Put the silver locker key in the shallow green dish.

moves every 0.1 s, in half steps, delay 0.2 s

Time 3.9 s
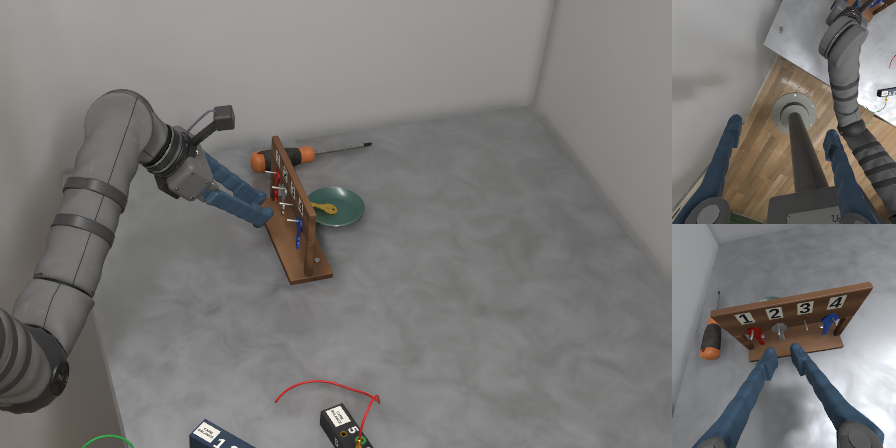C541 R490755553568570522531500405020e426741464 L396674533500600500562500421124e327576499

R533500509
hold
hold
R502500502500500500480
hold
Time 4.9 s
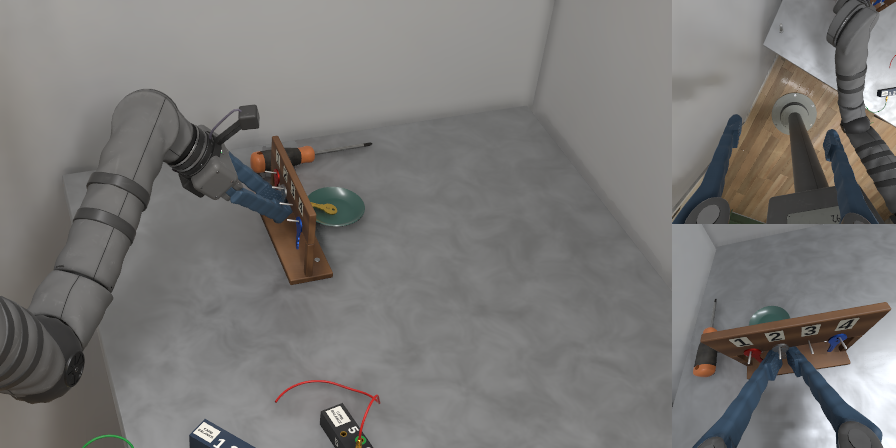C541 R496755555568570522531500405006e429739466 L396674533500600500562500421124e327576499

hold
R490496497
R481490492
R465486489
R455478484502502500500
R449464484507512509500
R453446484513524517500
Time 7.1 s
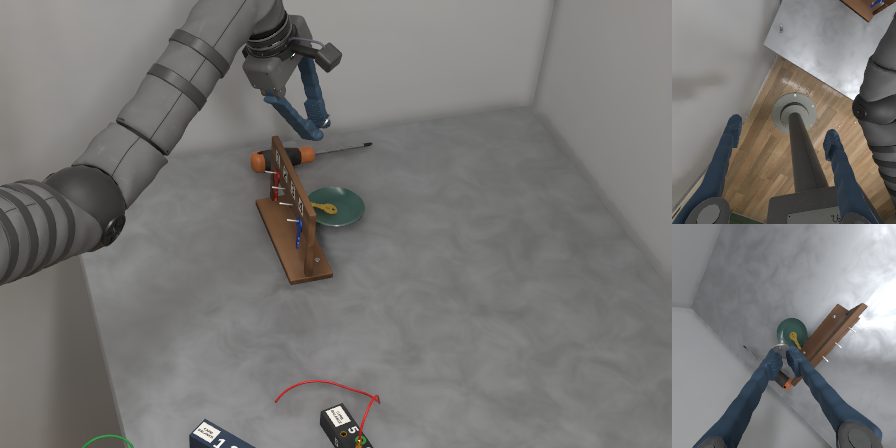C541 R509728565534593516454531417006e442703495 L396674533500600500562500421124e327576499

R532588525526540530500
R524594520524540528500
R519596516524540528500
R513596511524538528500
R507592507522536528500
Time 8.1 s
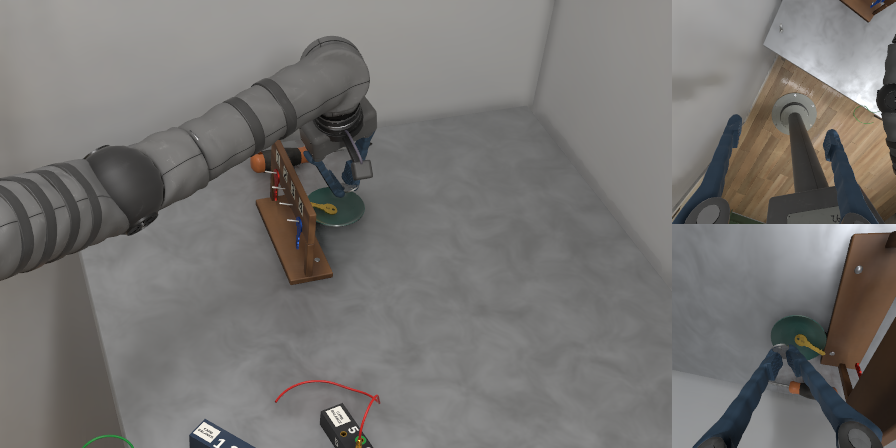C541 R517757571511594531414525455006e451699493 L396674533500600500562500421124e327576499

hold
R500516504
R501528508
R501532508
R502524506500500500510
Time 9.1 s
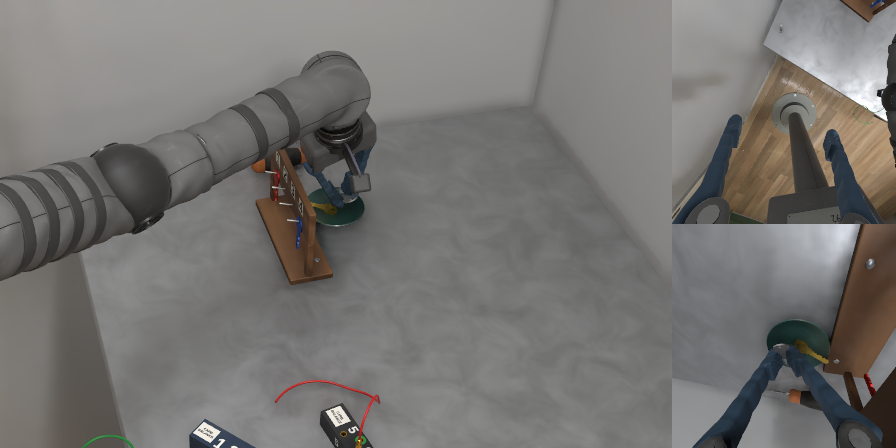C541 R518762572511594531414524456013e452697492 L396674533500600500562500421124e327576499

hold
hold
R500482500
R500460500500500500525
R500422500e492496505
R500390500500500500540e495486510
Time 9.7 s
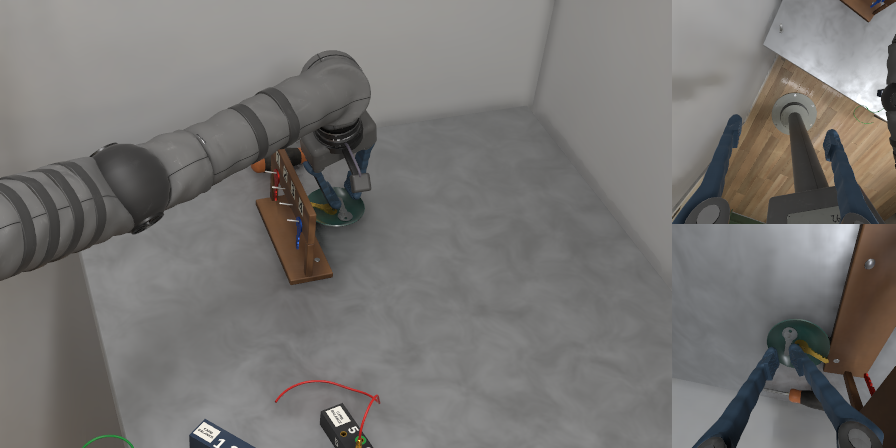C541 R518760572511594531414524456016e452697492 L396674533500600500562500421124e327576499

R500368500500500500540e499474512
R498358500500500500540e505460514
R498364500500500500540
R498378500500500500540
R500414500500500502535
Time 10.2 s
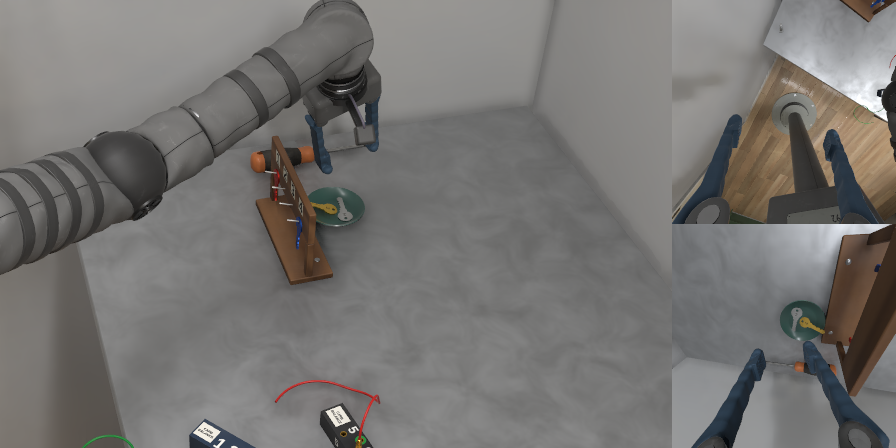C541 R518737572511594532414525456074e451693495 L396674533500600500562500421124e327577499

hold
hold
hold
R500498500
hold
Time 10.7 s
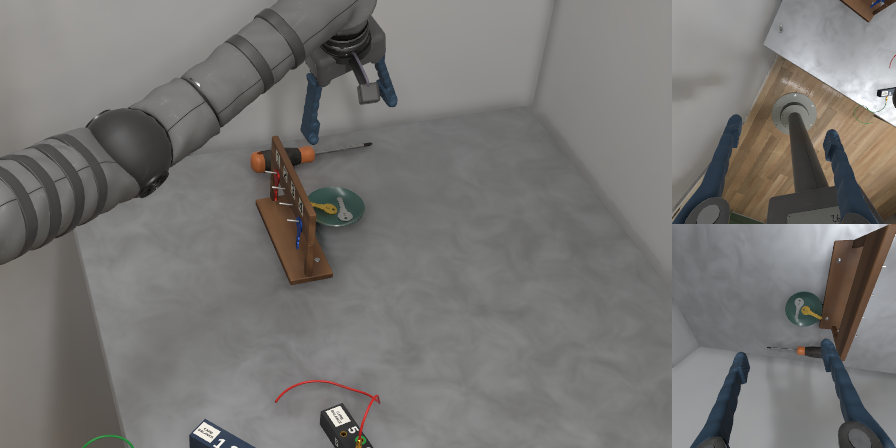C541 R518726572511594532413525456109e453688496 L396674533500600500562500421124e327576499

hold
hold
hold
hold
hold
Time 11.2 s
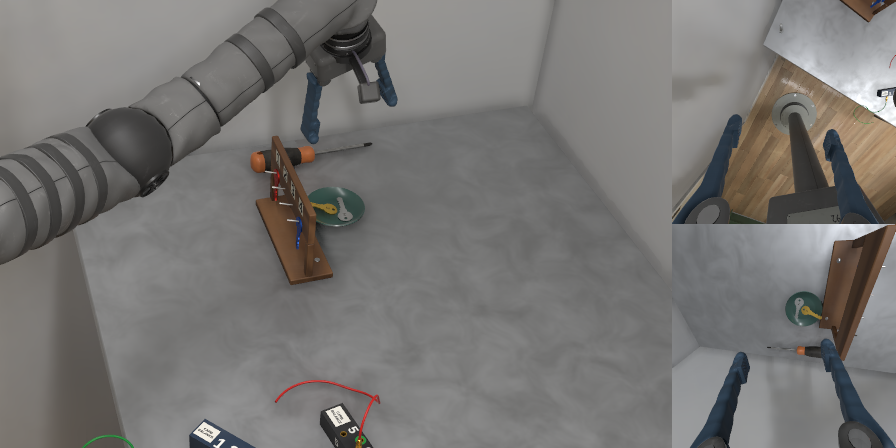C541 R518726572511594532413524456109e453688496 L396674533500600500562500421124e327576499

hold
hold
hold
hold
hold
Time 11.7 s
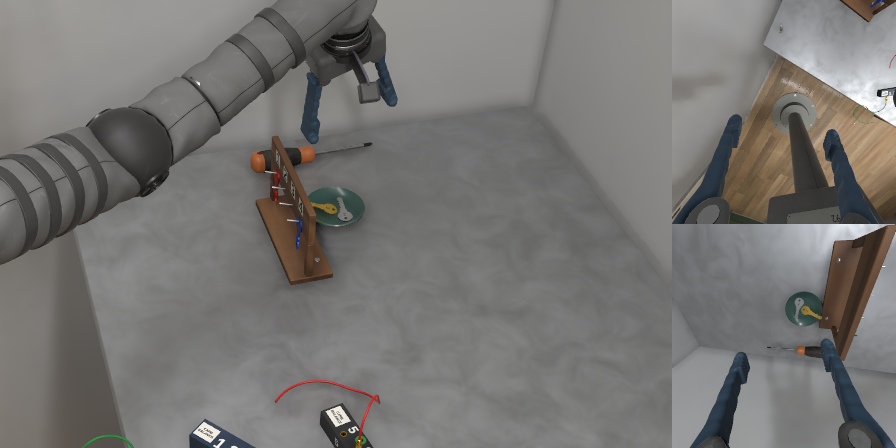C541 R518726572511594532413524456109e453688496 L396674533500600500562500421124e327576499

done
